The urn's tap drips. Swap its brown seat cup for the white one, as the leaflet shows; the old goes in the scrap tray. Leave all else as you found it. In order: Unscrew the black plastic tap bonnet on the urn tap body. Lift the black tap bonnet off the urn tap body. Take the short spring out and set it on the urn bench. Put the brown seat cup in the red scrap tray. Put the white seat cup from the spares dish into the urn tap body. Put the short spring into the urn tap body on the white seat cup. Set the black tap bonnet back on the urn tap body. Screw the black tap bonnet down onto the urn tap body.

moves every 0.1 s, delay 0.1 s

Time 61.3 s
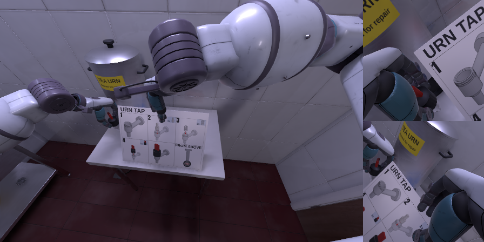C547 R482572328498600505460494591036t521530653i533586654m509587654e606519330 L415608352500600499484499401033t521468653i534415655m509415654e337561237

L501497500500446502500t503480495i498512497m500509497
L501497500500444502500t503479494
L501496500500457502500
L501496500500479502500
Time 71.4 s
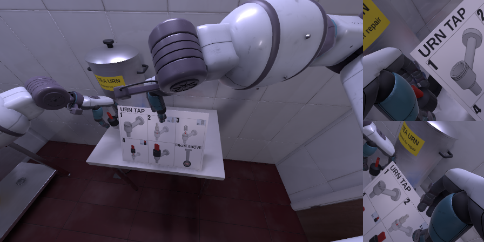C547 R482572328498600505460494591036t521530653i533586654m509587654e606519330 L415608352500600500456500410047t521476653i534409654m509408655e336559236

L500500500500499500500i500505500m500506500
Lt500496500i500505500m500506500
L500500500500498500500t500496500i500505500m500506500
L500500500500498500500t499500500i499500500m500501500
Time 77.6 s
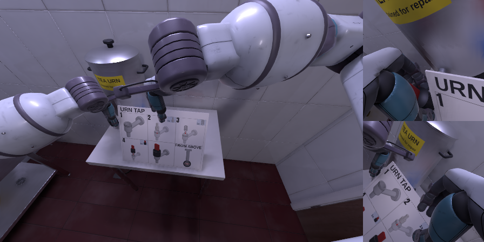C547 R482572328498600505460494591036t521530653i533586654m509587654e606519330 L416607352500600500560500420036t522471653i534415654m509414654e344570254

L499501499499546499500t499506500i500493500m500493500
L498500498500551499500t499506500i500494500m500495500e478473457
L498499498501548498500t499503500
L499498500501543498500e488478475
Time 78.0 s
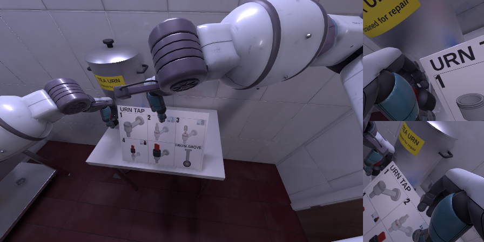C547 R482572328498600505460494591036t521530653i533586654m509587654e606519330 L416608352499600499512499401047t521476653i534409655m509408654e339564243

L500500501500538497500
L500499502500529498500t500499500
L499501501500516498500
hold
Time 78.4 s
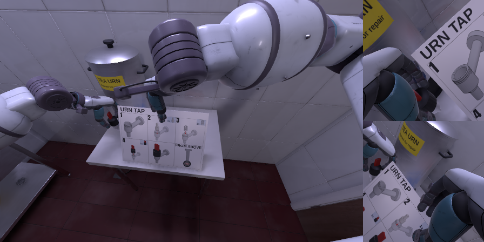C547 R482572328498600505460494591036t521530653i533586654m509587654e606519330 L415607352499600500461499408049t521477653i534408655m509408654e336558237

L500500499500501499500
hold
Li500501500m500501500
L500501500t500496500i500504500m500504500
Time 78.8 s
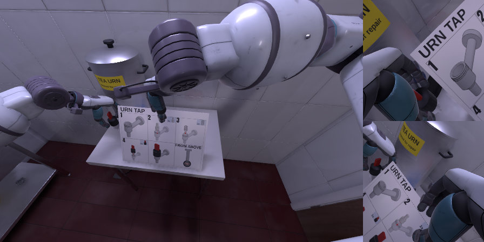C547 R482572328498600505460494591036t521530653i533586654m509587654e606519330 L415607352500600500456500410048t521476653i534408655m509408654e336558236

Lt500495500i500505500m500505500
L500500500500499500500i500505500m500505500
Lt500496500i500505500m500505500
L500500500500499500500i500505500m500505500
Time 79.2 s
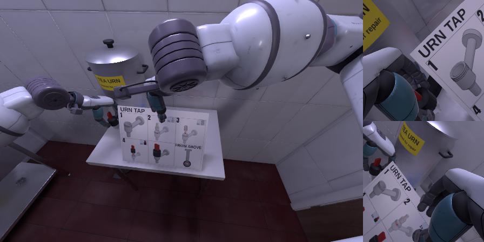C547 R482572328498600505460494591036t521530653i533586654m509587654e606519330 L415607352500600500457500410038t521472653i534413655m509413654e336558236

L500500500500498500500t500502500i500505500m500505500
L500500500500496500500t500499500i500501500m500501500
L500500500500494500500t501490498i499503499m500504498
L500500499500484501500t502481496i499507498m500507497
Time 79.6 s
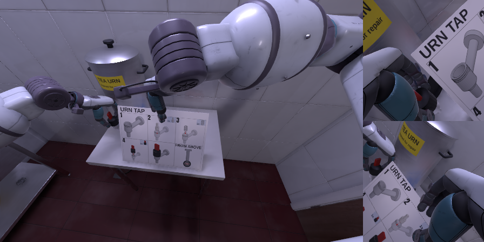C547 R482572328498600505460494591036t521530653i533586654m509587654e606519330 L415607352500600500460500408036t521472653i534417655m509416655e336558236

L500500499500471501500t503478495i499509498m500509497
L501499500500460501500t502480495i499509497
L501498500500453501500t502480495i499511497m499511496
L501498500500448501500
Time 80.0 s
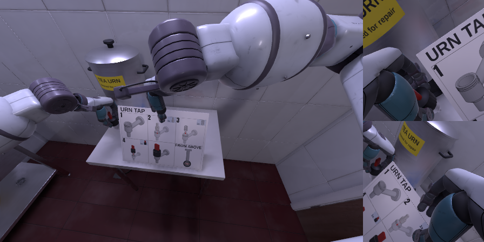C547 R482572328498600505460494591036t521530653i533586654m509587654e606519330 L415607352500600500493500400032t521469653i534417655m509416654e337560239

L501498501500444501500
L501497500500450502500
L501497500500470502500
hold
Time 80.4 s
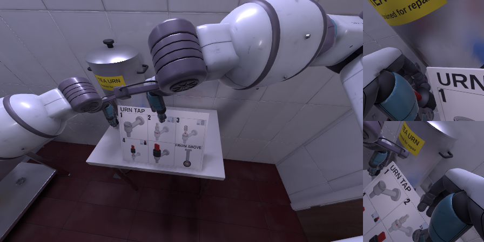C547 R482572328498600505460494591036t521530653i533586654m509587654e606519330 L415607352502600500561499421032t521469653i534417654m509416654e345570254

hold
hold
L500498500500501501500t503483496i498508498m500509497
L501499500500502501500t501493499i499504499m500504499
